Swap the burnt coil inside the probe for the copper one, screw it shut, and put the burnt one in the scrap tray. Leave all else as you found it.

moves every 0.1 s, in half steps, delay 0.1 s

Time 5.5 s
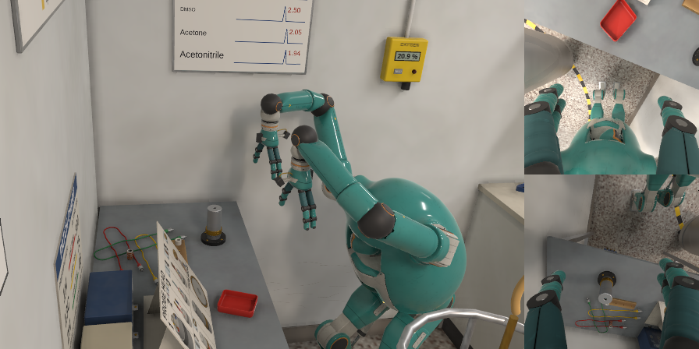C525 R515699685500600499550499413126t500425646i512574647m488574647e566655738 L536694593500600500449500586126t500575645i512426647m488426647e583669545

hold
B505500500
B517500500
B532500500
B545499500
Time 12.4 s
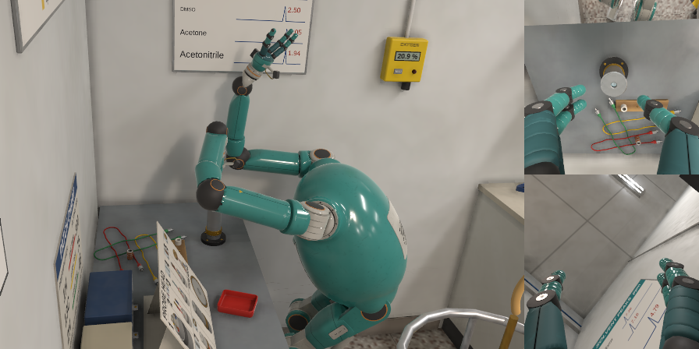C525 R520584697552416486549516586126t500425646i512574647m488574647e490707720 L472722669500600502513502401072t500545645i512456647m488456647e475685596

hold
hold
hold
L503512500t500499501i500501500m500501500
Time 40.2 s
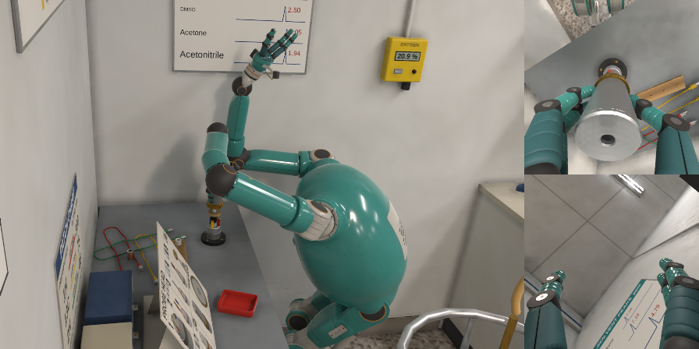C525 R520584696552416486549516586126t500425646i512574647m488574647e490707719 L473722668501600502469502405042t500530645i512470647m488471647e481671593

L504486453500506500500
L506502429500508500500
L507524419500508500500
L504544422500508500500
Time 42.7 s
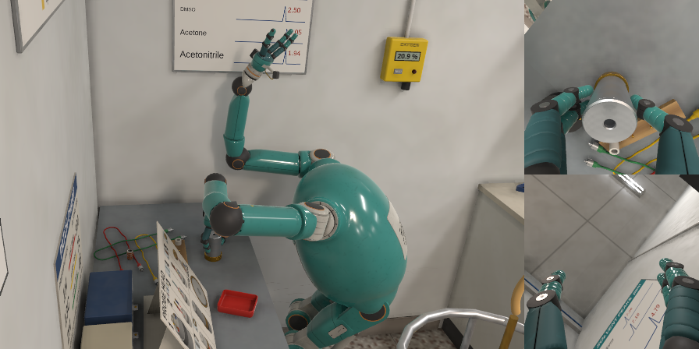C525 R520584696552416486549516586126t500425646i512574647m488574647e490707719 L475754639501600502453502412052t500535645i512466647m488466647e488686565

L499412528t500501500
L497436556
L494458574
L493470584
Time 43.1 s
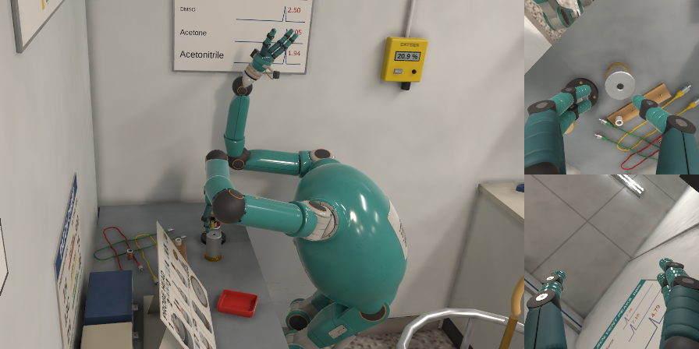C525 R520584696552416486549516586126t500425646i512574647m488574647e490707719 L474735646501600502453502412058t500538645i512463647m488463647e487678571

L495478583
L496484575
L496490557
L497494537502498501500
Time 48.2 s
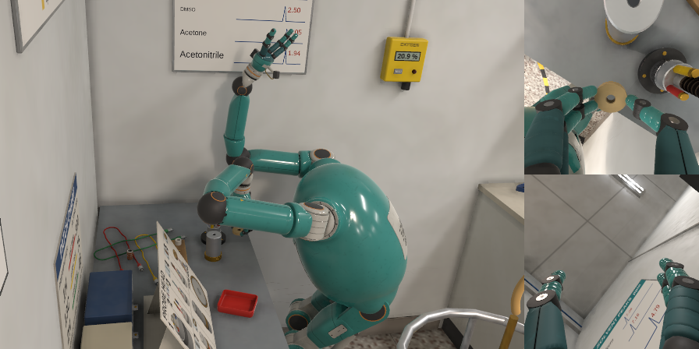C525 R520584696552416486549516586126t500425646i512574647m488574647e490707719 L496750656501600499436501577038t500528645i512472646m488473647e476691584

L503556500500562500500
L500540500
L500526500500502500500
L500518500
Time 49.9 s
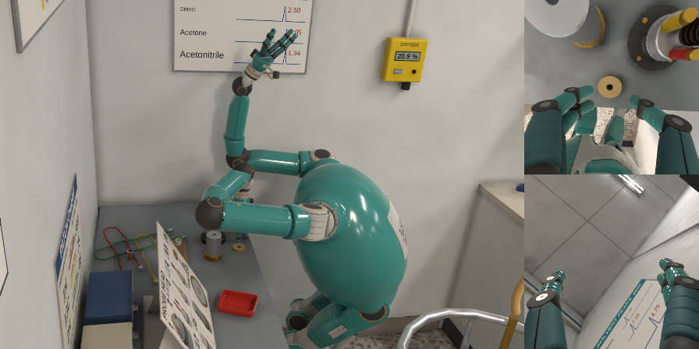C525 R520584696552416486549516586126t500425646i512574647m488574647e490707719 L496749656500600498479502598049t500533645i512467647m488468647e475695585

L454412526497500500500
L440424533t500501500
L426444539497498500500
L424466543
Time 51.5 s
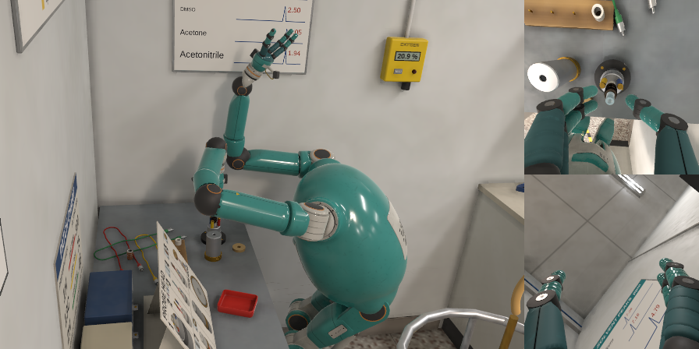C525 R520584696552416486549516586126t500425646i512574647m488574647e490707719 L473738669501600496479504598039t500528645i512473647m488473647e473690597

L500516500t500497500i500503500m500504500
Lt500498500i500502500
Lt500495499i500504499m500504499
Lt500499500i500501500m500501500
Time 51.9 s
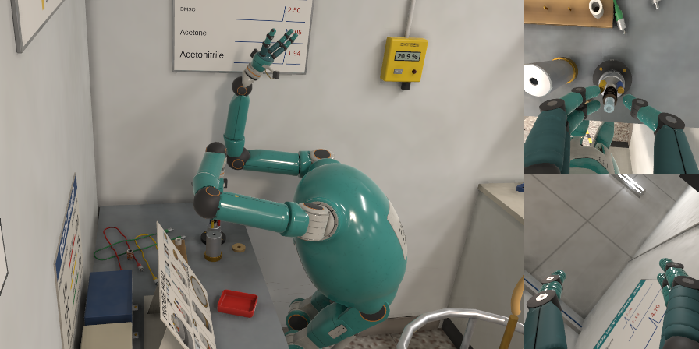C525 R520584696552416486549516586126t500425646i512574647m488574647e490707719 L473741669501600496479504598030t500524645i512476647m488477647e473692597

Lt500498500i500503500m500503500
Lt500497501i500504501m500504501
hold
Lt500496500i500505500m500505500
Lt500495500i500506500m500506500
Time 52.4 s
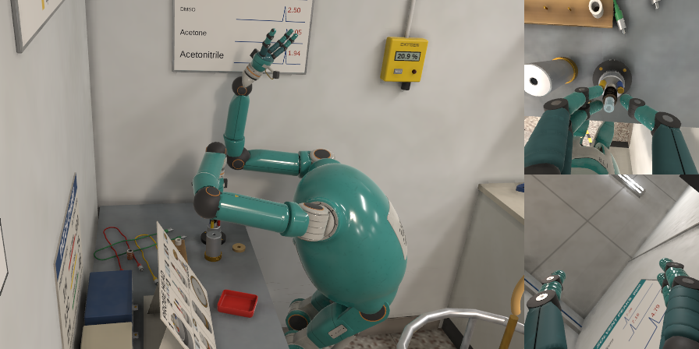C525 R520584696552416486549516586126t500425646i512574647m488574647e490707719 L473741669501600496479504598022t500520646i512481647m488481647e473692597

Lt500495500i500506500m500506500
Lt500495500i500505500m500506500
Lt500498499i500502499m500502499
Lt500494498i500505498m500505498
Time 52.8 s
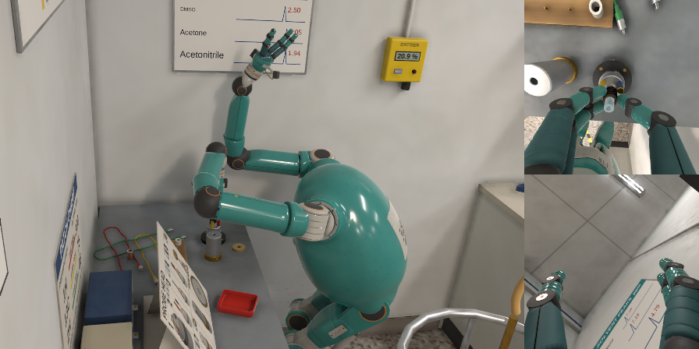C525 R520584696552416486549516586126t500425646i512574647m488574647e490707719 L473741669501600496479504598014t500516646i512485647m488486648e473692597

Lt500490495i500508496m500507496
L500500500t500489495m500508496
L500494500t500488495i500509497m500509497
L500484500t500489496
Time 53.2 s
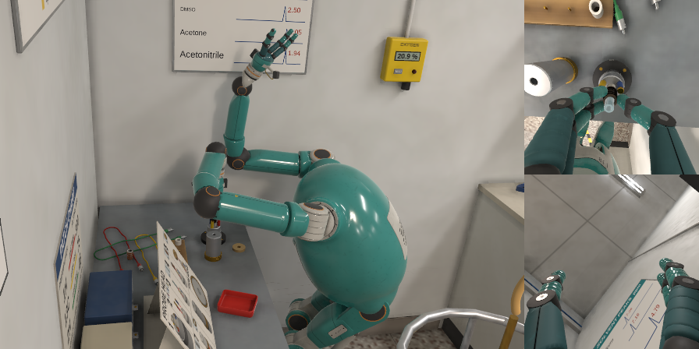C525 R520584696552416486549516586126t500425646i512574647m488574647e490707719 L473741669501600496479504598011t500515645i512486646m488487646e473692597

L500472500e505480504
L500460500e507470504
L500446500e509468502
L501440498
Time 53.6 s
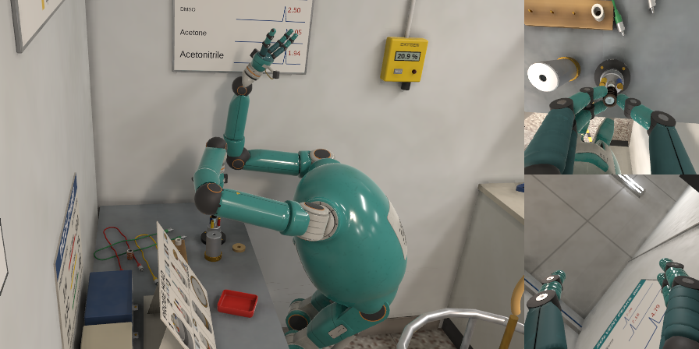C525 R520584696552416486549516586126t500425646i512574647m488574647e490707719 L473736669501600496479504598011t500515645i512486647m488487647e474688597

L500450500
L500466500e509474502
L500484500
L500494500
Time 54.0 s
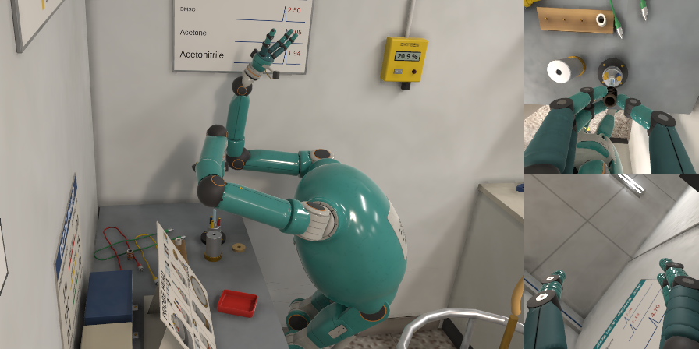C525 R520584696552416486549516586126t500425646i512574647m488574647e490707719 L473725669501600496479504598011t500515645i512486647m488487647e475682598

hold
hold
L504504480
L509506455
L519510426
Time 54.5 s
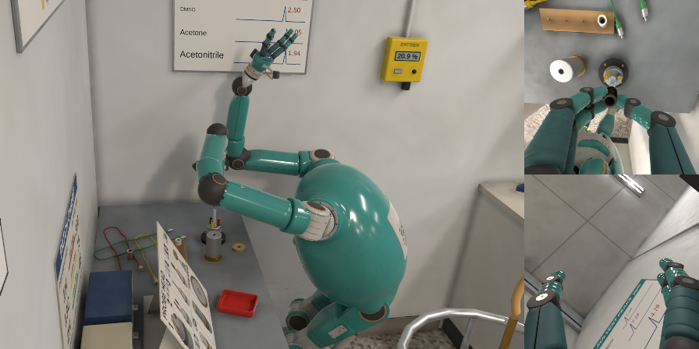C525 R520584697552416486549516586126t500425646i512574647m488574647e490707719 L473725667501600496479504598011t500515645i512486647m488487647e476682597

L523514406
L525516395
L526516393e550506396
L526518393
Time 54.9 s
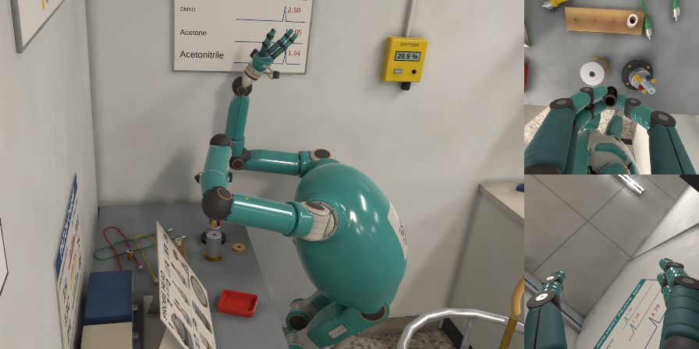C525 R520584696552416486549516586126t500425646i512574647m488574647e490707719 L478727648501600496479504598011t500515645i512486647m488487647e481684577

L525518392
L525520392
L526520393497500500500
L526522393
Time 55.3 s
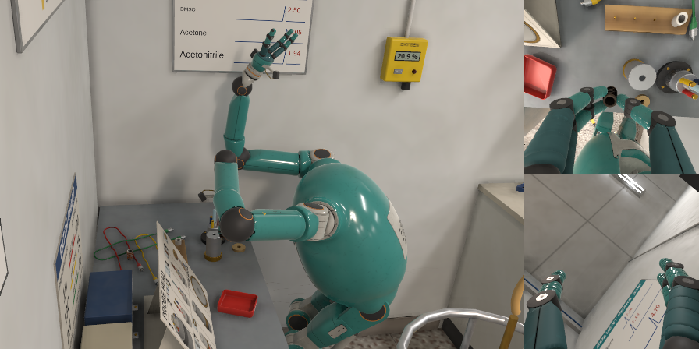C525 R520584696552416486549516586126t500425646i512574647m488574647e490707719 L483731624501600497479504598011t500515645i512486647m488487647e497686554

L526524393
L526526393
L525530395500500500500
L524534396e634500467
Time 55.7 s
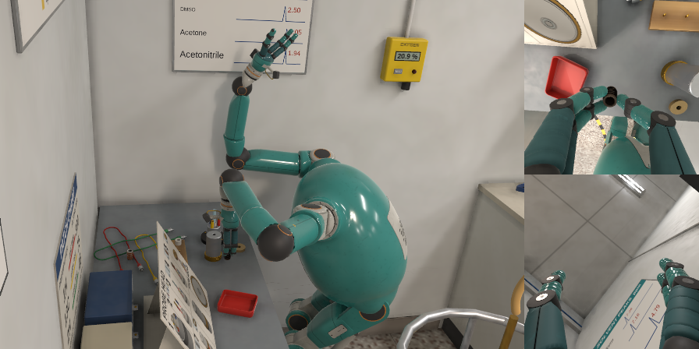C525 R520584696552416486549516586126t500425646i512574647m488574647e490707719 L489737601501600496479504598011t500515645i512486647m488487647e524687538

L522540400
L521550418
L515556436
L506548466
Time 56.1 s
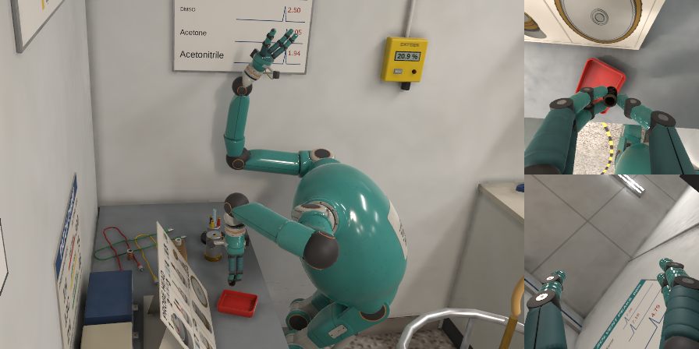C525 R520584696552416486549516586126t500425646i512574647m488574647e490707719 L494746580501600496479504598011t500515645i512486647m488487647e551686534

L502538489
L500534500
L499530502
L500522500
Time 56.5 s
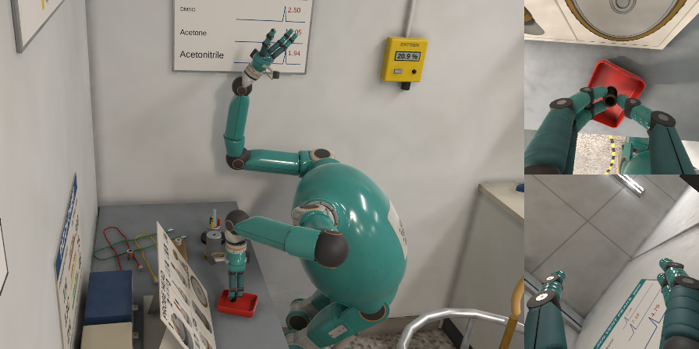C525 R520584696552416486549516586126t500425646i512574647m488574647e490707719 L495755575501600496479504598011t500515645i512486647m488487647e554685534

L500516500
hold
hold
L500502500
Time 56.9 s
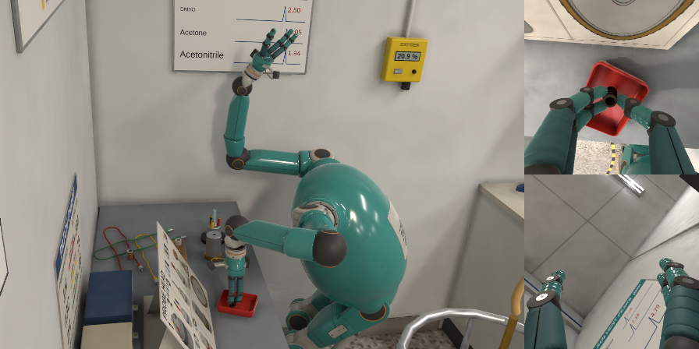C525 R520584696552416486549516586126t500425646i512574647m488574647e490707719 L495759575501600496479504598011t500515645i512486647m488487647e553685534

hold
Lt500492497i500507498m500506498
Lt500497499i500502499m500502499
L500502500500502500500t500501500i500499500m500499500
L500500500t500502500i500498500m500498500
L500496500t500503500i500497500m500497500
L500480500t500504500i500496500m500496500e504508498
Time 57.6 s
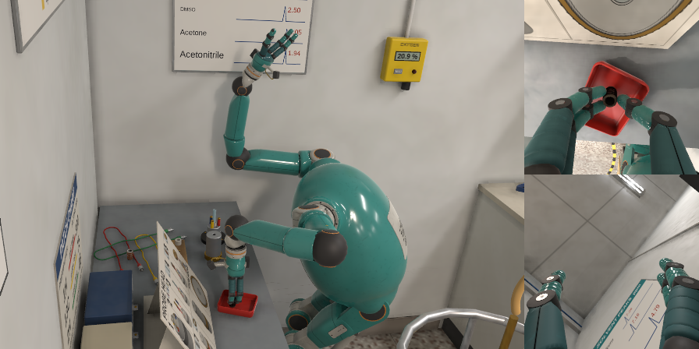C525 R520584696552416486549516586126t500425646i512574647m488574647e490707719 L495759576501600496480504598015t500517645i512484647m488485647e553685534

L500464506t500508500i500492500m500491500
L493466536t500506500i500494500m500493500
L482474567
L456482581
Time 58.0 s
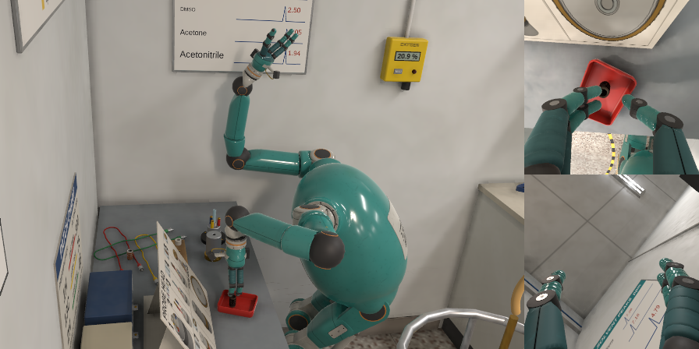C525 R520584696552416486549516586126t500425646i512574647m488574647e490707719 L494752581500600496480504598029t500524645i512477647m488478647e552686534

L435488581
L422494578
L415496574
L411496569
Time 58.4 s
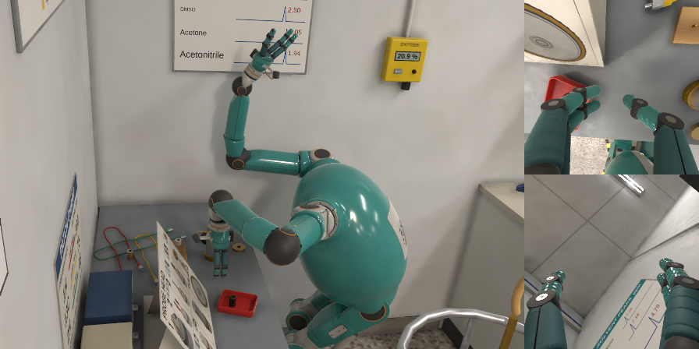C525 R520584696552416486549516586126t500425646i512574647m488574647e490707719 L480750598501600496480505598030t500524645i512477647m488477647e524688537

L410498568e396516556
L408500563e408512561
L407500559e417510566
L404500557e424512569
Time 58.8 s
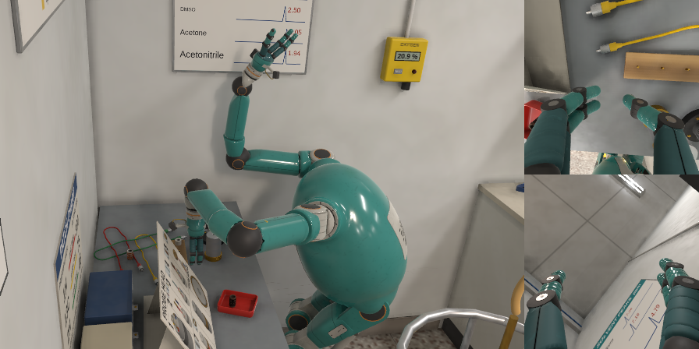C525 R520584696552416486549516586126t500425646i512574647m488574647e490707719 L460750612501600496479505598030t500524645i512477647m488477647e500692550

L402500555
L402502553
L400502549
L397502543502498501500
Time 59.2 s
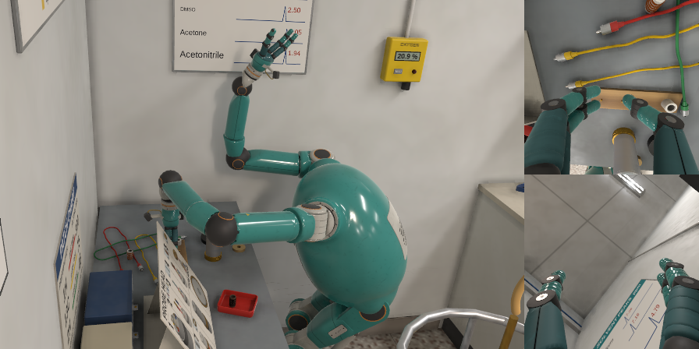C525 R520584696552416486549516586126t500425646i512574647m488574647e490707719 L438750625501600496479505598030t500524645i512477647m488477647e485695566

L396504537
L400504527
L402502516
L422502499
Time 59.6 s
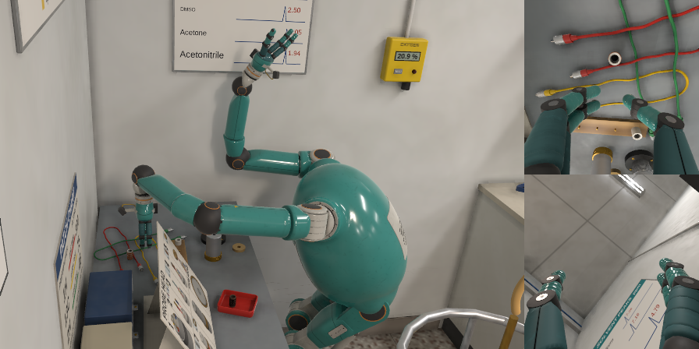C525 R520584696552416486549516586126t500425646i512574647m488574647e490707719 L416751632502600496478504598030t500524645i512477647m488477647e474699586

L445502484
L469500481
hold
hold
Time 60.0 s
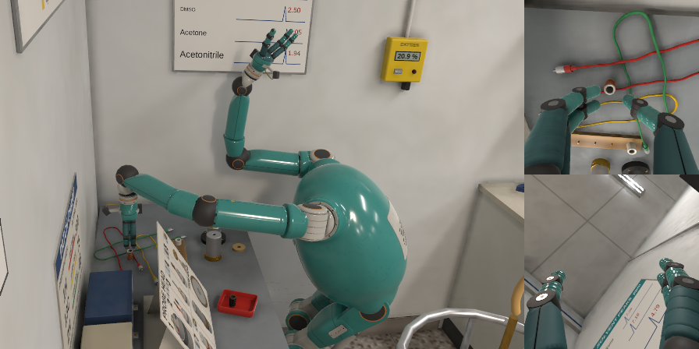C525 R520584696552416486549516586126t500425646i512574647m488574647e490707719 L406751630501600496478504598030t500524645i512477647m488477647e471700598

L500500500
hold
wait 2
L500500497
hold
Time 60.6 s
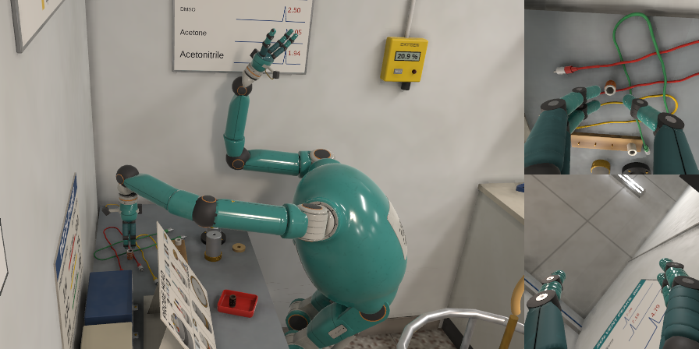C525 R520584696552416486549516586126t500425646i512574647m488574647e490707719 L406751630501600496479504598030t500524645i512477647m488477647e471700597

hold
hold
L500508500t500499500i500502500m500502500
L501518498t500495499i500504499m500504499
L501530498t500498499i500502499m500502499
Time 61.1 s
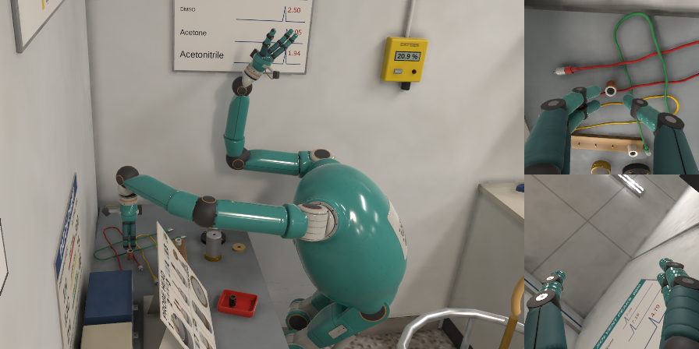C525 R520584696552416486549516586126t500425646i512574647m488574647e490707719 L406752630501600496479504598029t500524645i512478647m488477647e471700597

L500536500t500495499i500504499m500504499
L500532500t500501500i500499500m500500501
L500522500t500501501i500499501m500499501
L500512500
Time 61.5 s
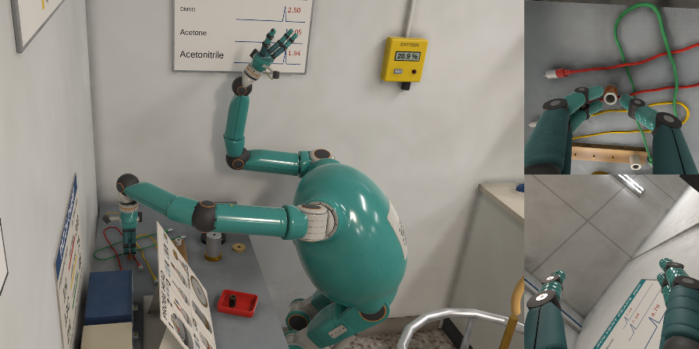C525 R520584696552416486549516586126t500425646i512574647m488574647e490707719 L406759629501600496479504598024t500521645i512480646m488479647e471704596

hold
hold
Lt500496500i500505500m500505500
Lt500495500i500506500m500506500
Lt500495500i500506500m500506500
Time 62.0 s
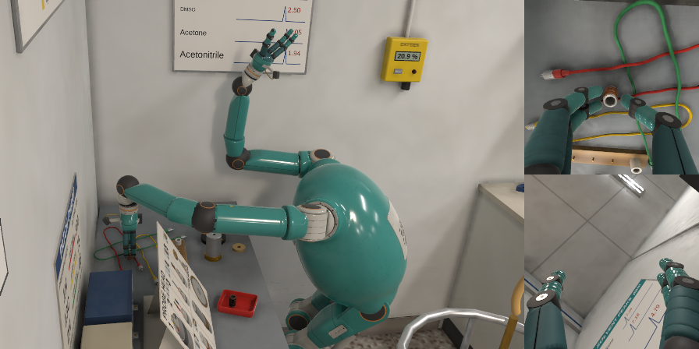C525 R520584696552416486549516586126t500425646i512574647m488574647e490707719 L406760629501600496479504598022t500520646i512481647m488481647e471704596

Lt500495500i500506500m500506500
Lt500495500i500506500m500506500
Lt500499500i500502500m500506500
Lt500496498i500504498m500504498
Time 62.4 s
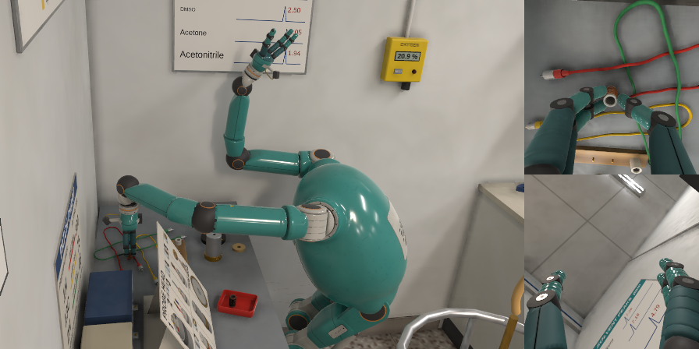C525 R520584696552416486549516586126t500425646i512574647m488574647e490707719 L406760629501600496479504598013t500516646i512486648m488486648e471704596

Lt500492496i500507497m500506497
Lt500489495m500506496
L500494500t500492497i500505498m500505498
L500486500i500506498m500505498
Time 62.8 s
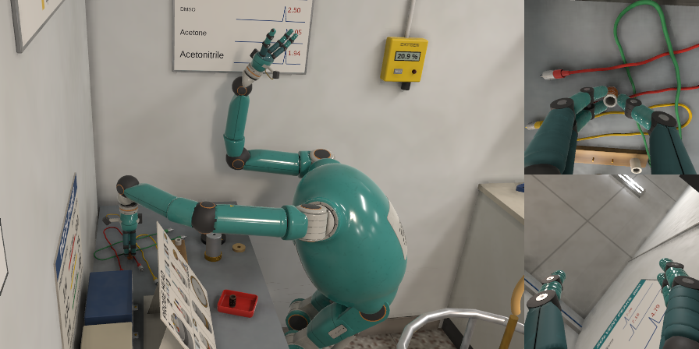C525 R520584696552416486549516586126t500425646i512574647m488574647e490707719 L406759629501600496479504598012t500515645i512486647m488487647e471704596

L500478500
L502468501t500492497m500506498
L507450504i500507497
L518432510
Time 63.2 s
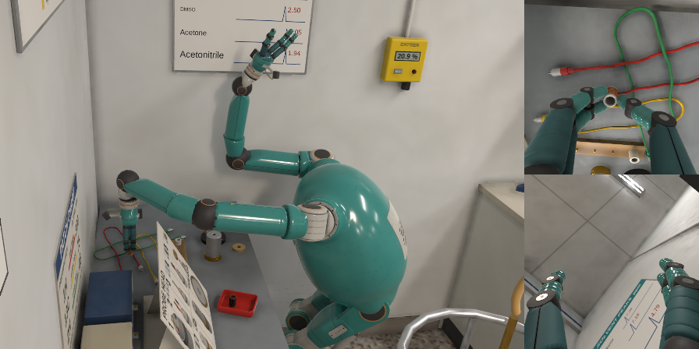C525 R520584696552416486549516586126t500425646i512574647m488574647e490707719 L406754630501600496479504598012t500515645i512486647m488487647e471702596

L539426523
L558428534t500491497
L570440539i500507497m500507497e512460476
L578452544t500490496i500508497m500508497e512470476
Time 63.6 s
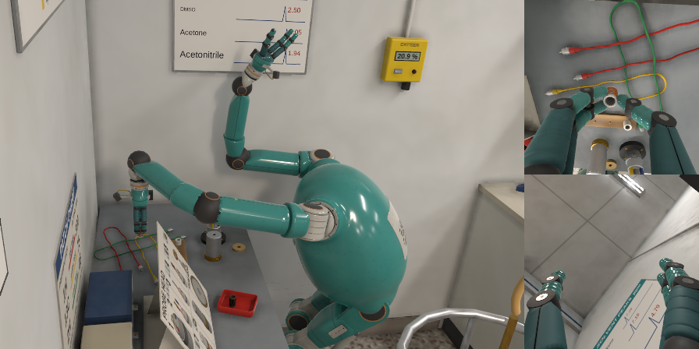C525 R520584696552416486549516586126t500425646i512574647m488574647e490707719 L416738635500600496479504598012t500515645i512486647m488487647e473694593

L583460548e511478481
L586468548e508478491
L586474548t500490496
L586476550
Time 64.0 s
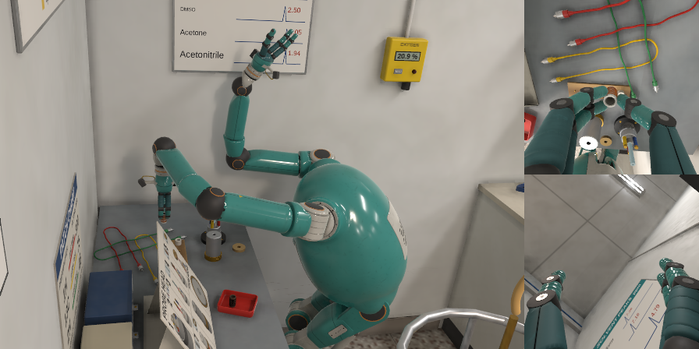C525 R520584696552416486549516586126t500425646i512574647m488574647e490707719 L434730645500600496478504598011t500515645i512486647m488487646e476688588

L587480552e505472510
L590484551e508464512
L590488551e506470518
L589490550500500497500
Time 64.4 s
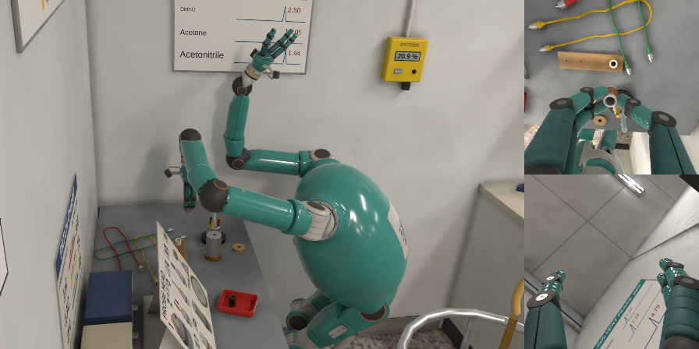C525 R520584696552416486549516586126t500425646i512574647m488574647e490707719 L453726657500600496478504598011t500515645i512486647m488487646e477682589

L584492549
L579494547
L564496536
L543498524
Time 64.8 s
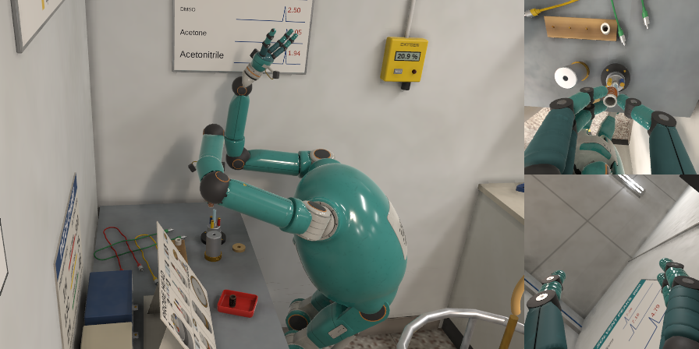C525 R520584696552416486549516586126t500425646i512574647m488574647e490707719 L471724667501600496479504598011t500515645i512486647m488487646e477679595

L521500513
hold
hold
hold
L494504498
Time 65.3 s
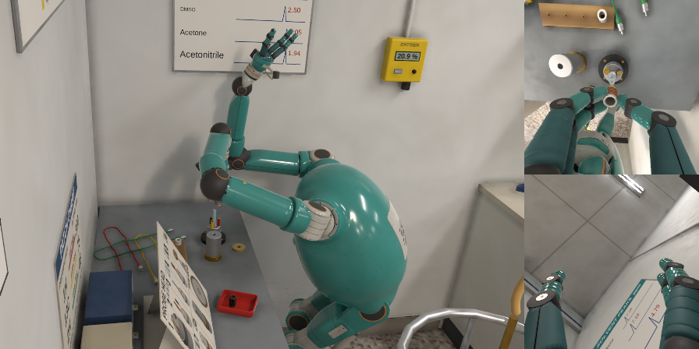C525 R520584696552416486549516586126t500425646i512574647m488574647e490707719 L475724669501600496478504598011t500515645i512486647m488487646e477677598

L487512497
L487518497
L489520498
L493516499
